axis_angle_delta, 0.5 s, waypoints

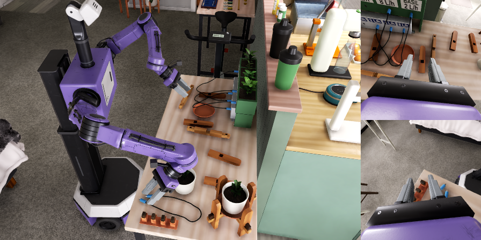R 388 -616 148, -64 -35 -68, -47 88 -1, 38. L 524 -35 188, 71 -19 -68, -25 -97 1, 42. Base. Camera 519 -1217 1086, -2 73 -68, 100 1 -1

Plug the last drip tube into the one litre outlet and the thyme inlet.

right position: -3.0 6.4 -7.0; rotation: 0.02 -0.05 -1.00 34.9
left position: 0.0 0.0 0.0
base: 0.0 0.0 0.0
